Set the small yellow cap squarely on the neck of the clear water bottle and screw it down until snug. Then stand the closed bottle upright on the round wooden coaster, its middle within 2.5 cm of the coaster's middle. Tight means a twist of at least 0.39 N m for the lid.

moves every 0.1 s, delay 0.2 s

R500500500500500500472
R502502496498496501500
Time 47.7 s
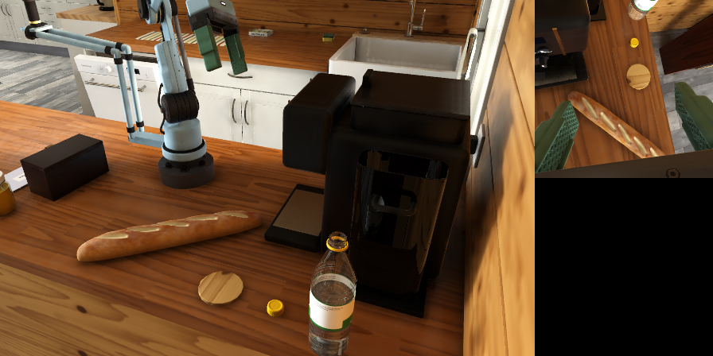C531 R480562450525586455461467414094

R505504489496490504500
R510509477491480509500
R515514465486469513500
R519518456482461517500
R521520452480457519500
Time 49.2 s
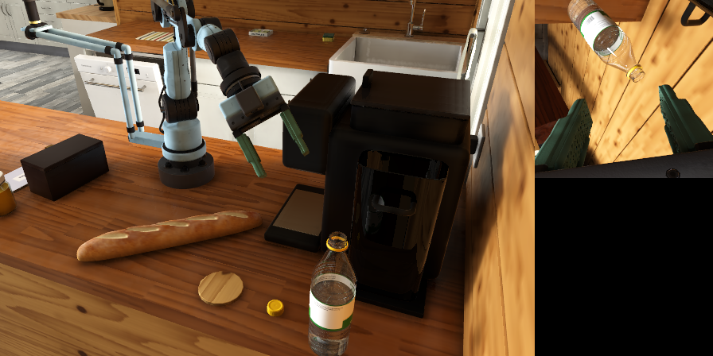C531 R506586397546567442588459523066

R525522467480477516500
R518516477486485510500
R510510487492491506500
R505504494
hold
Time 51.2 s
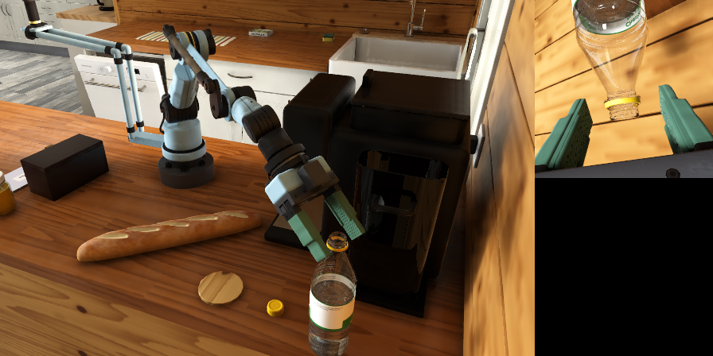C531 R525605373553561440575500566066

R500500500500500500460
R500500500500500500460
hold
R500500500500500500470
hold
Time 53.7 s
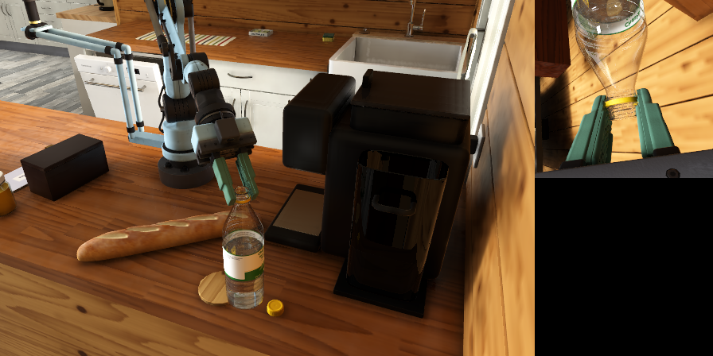C531 R486597395531560426592500539027

R448499528500512500500
R449500527500512500500
R455502524500511500500
R465505519500509500500
R476508513500506500500
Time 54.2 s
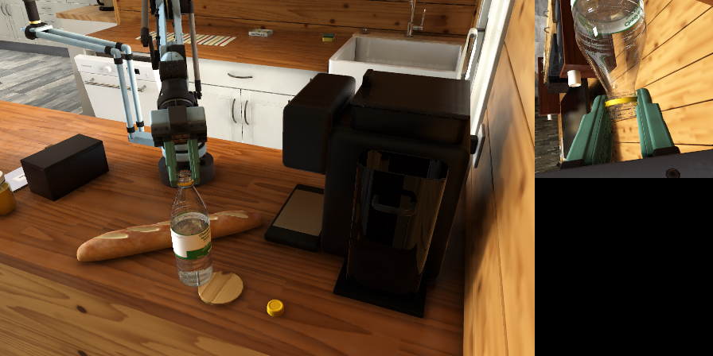C531 R460597408515560422598500519026

R486511507
R493512503500502500500
R498511501
R500507501
R501504500
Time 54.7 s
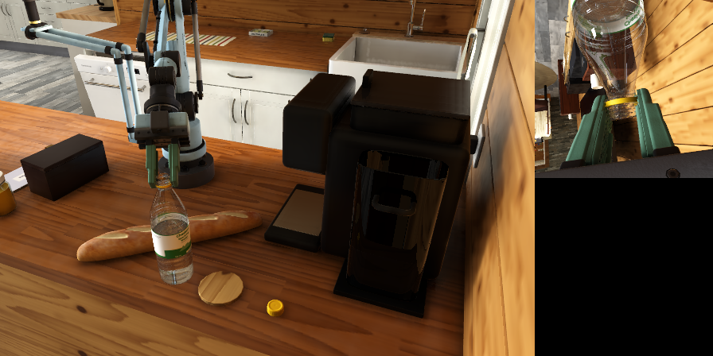C531 R451603413509561421599500511026

R500501500
hold
hold
R500501500500500500533
hold
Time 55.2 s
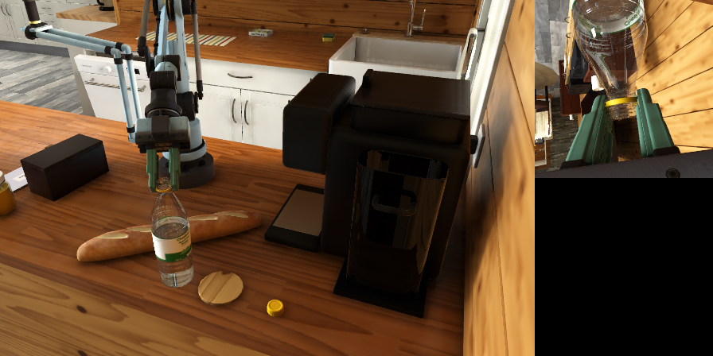C531 R451604413509561421599500511026

hold
hold
hold
hold
R500498501
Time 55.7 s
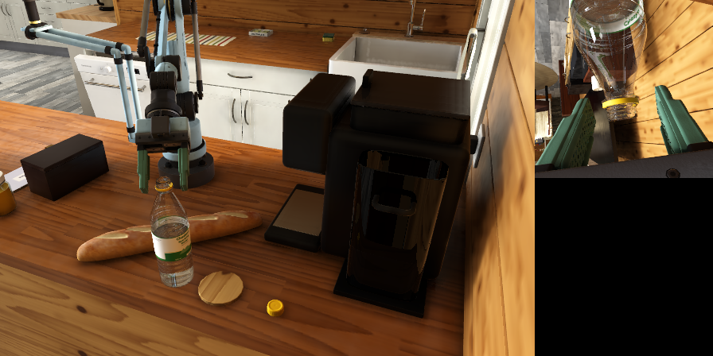C531 R451605413509561421599500511059

R500493504
R500486506501498502500
R501479507501496504500
R505477501503490510500
R511481489506482518500
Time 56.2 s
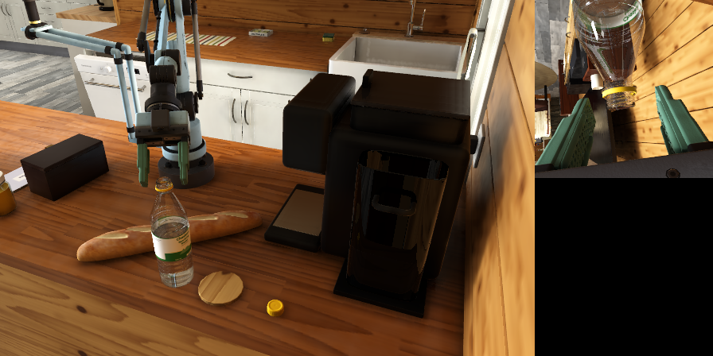C531 R452600415509562422599502514059

R517490478508474525500
R522500472509469529500
R526510471509465530500
R528518473509463529500
R528525477509461527500
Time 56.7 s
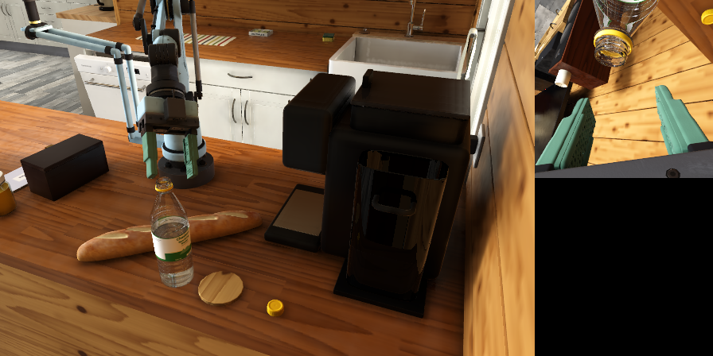C531 R460596406513576436576534555059

R528528480509460526500
R528531483509459525500
R528532486509458523500
R527533489509457521500
R527534491509456519500
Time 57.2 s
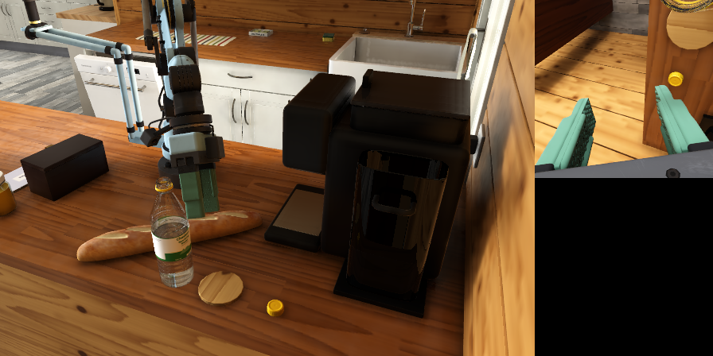C531 R474610396512590458505542591059

R527535493510455518500
R527535495510455516500
R526535496510455514500
R527537498510456512500
R529539499510458510500
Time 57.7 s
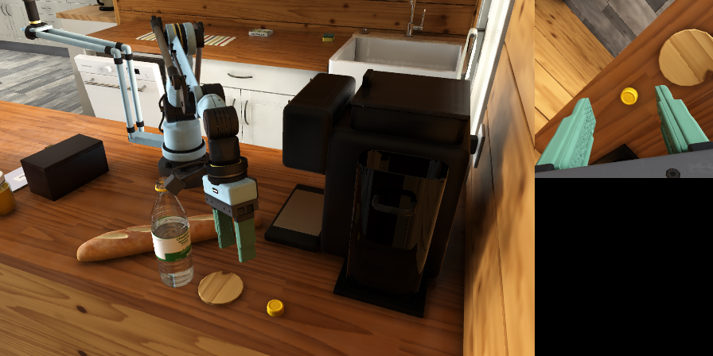C531 R486626393508598480438521575059

R531541501510463507500
R527536501508471505500
R520528502505480503500
R512517501503489502500
hold
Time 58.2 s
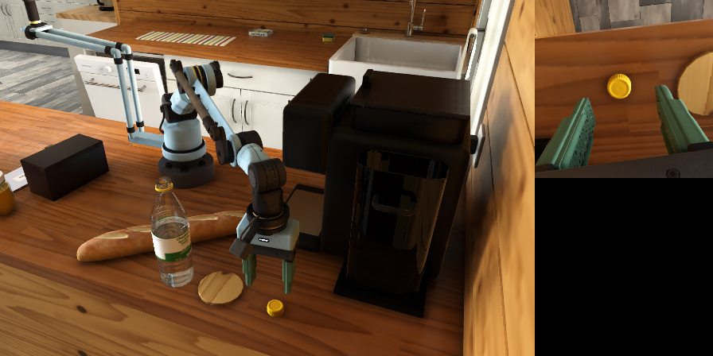C531 R499644393501600498403501526059

R502502500500499500500
hold
hold
R500503500
R499508500
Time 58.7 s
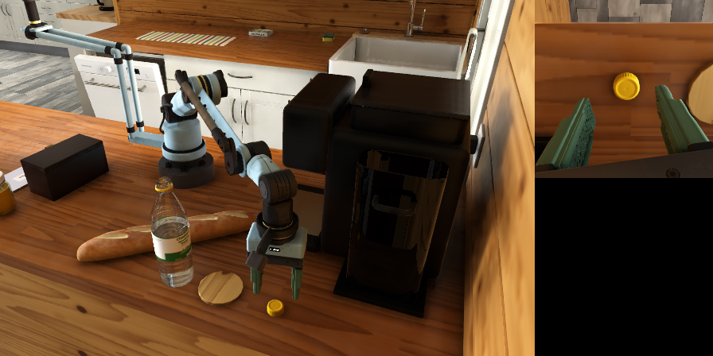C531 R502647393500600500402500520059

R499516501
R498522501
R499524501
R499521501
R500515501
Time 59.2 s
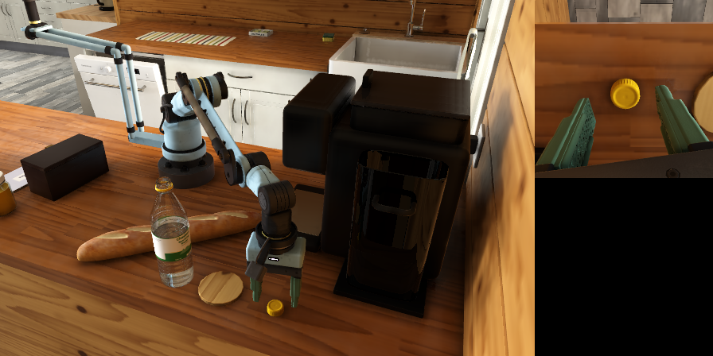C531 R501654393500600500402500520059

R500509500
R500504500
hold
hold
R500500500
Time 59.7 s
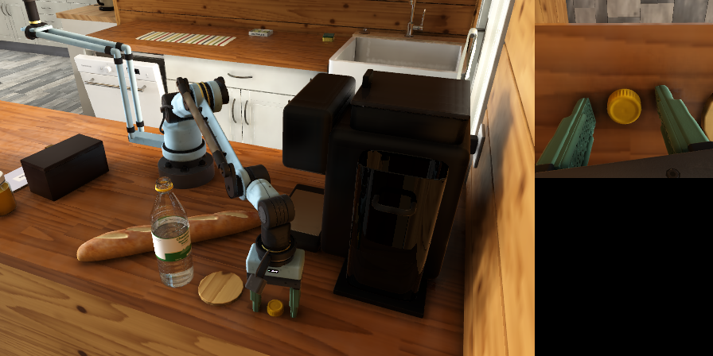C531 R501659394500600500402500520059

hold
R500500500500500500460
R500500500500500500460
R500500500500500500460
hold
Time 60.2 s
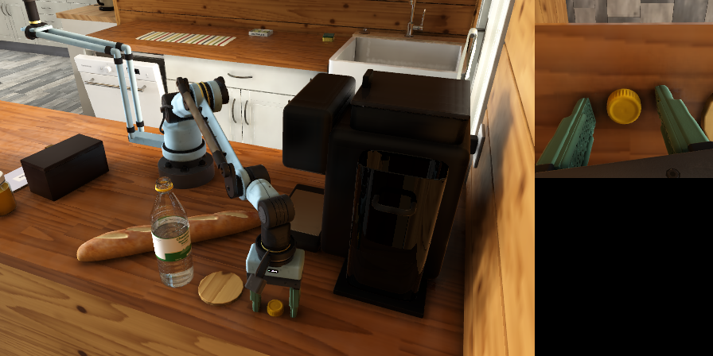C531 R501659394500600500402500520059

hold
R500500500500500500460
R500500500500500500464
hold
R500496500
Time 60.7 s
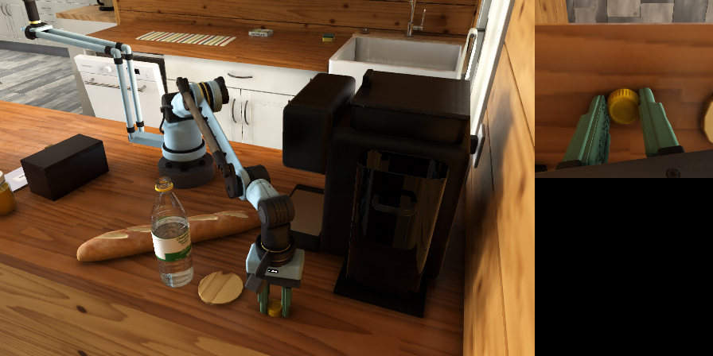C531 R501659394500600500402500520031

R499490500
R496478501
R490465503500499500500
R483454506
R476447509501498500500
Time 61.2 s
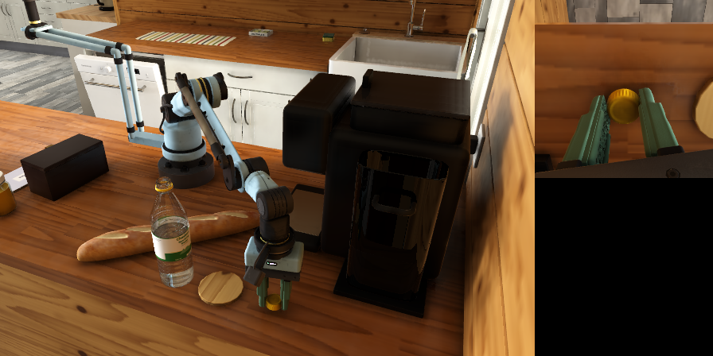C531 R500652394500600500402500519030

R473444510501498500500
R471442511500497500500
R470443512
R469444513500498500500
R468445514500498500500
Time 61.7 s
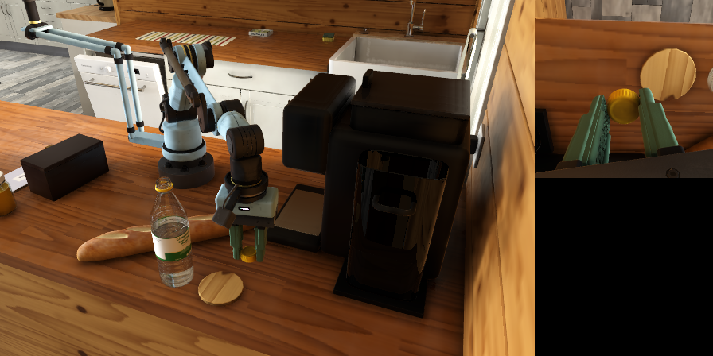C531 R488627398500600500401500516030

R466447515500497500500
R463452517
R459457519501498501500
R455468521501498501500
R454484523500498500500
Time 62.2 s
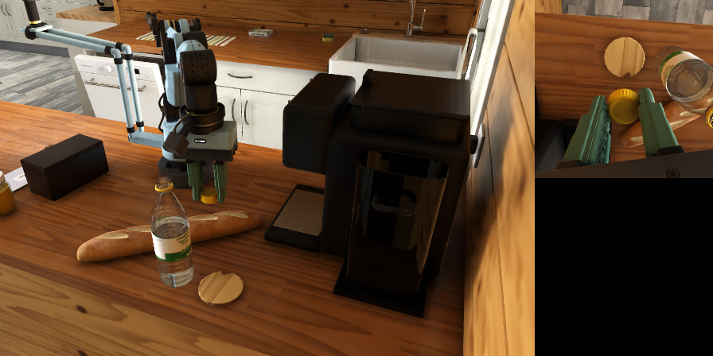C531 R471601406501600500401501513030

R458498521500498500500
R469505516
R482506509
hold
hold
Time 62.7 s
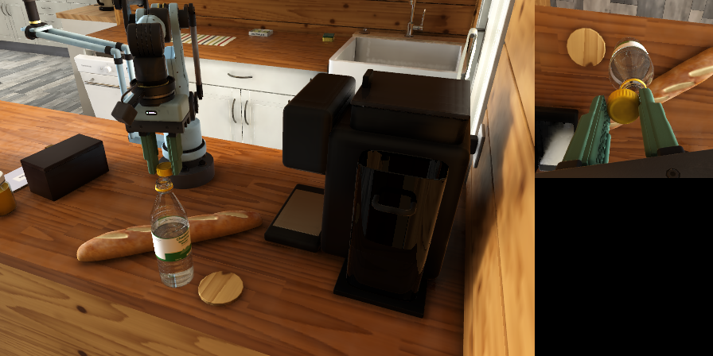C531 R452596415500600500400500510030

hold
hold
hold
R500503500
R499505501
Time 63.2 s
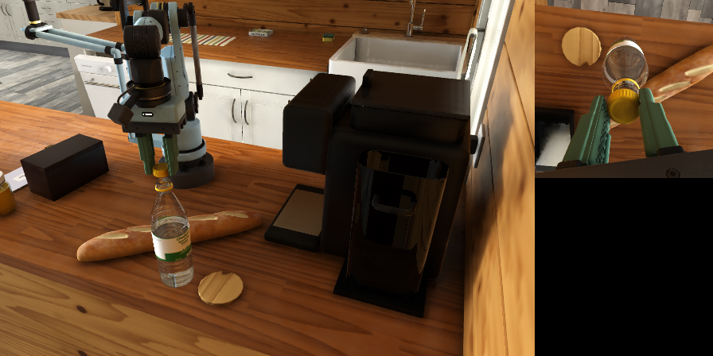C531 R451597416500600500400500510030

R499508502
R499510502
R500511501
R500510500500502500500
R500507500500511500500
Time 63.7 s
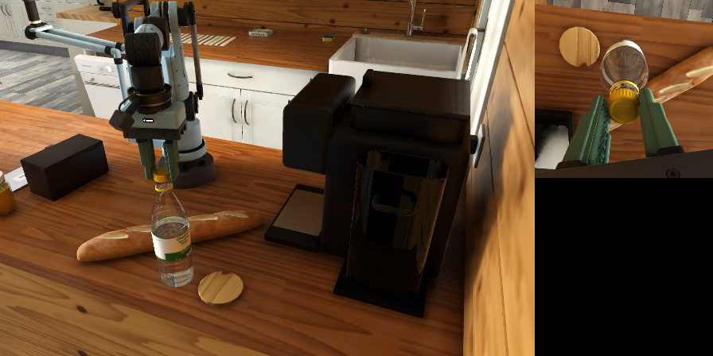C531 R451600416500600500400500510030

R500506500500522500500
R500503500500537500500
R500504500500549500500
R500504500500557500500
R500504500500559500500
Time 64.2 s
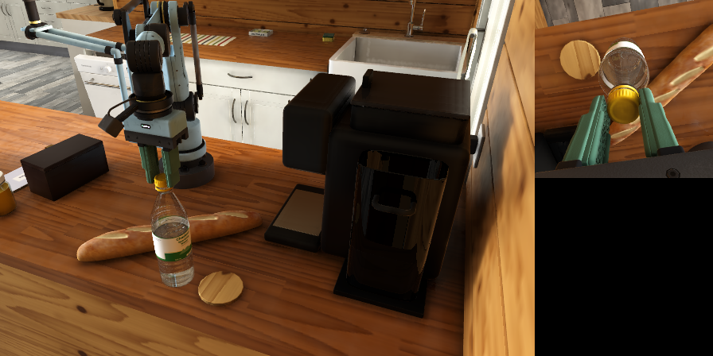C531 R451602416500600500410500543030

R500504499500559500500
R500504499500559500500
R500504499500560500500
R500504500500560500500
R500504500500560500500
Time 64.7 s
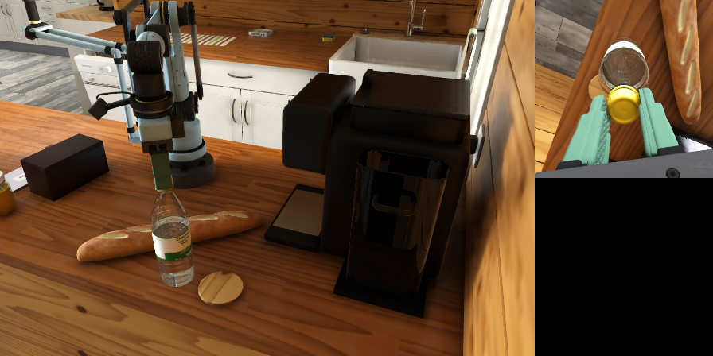C531 R451603416500600500486500599030

R500504499500559500500
R500504499500559500500
R500504499500559500500
R500504499500559500500
R500504499500559500500
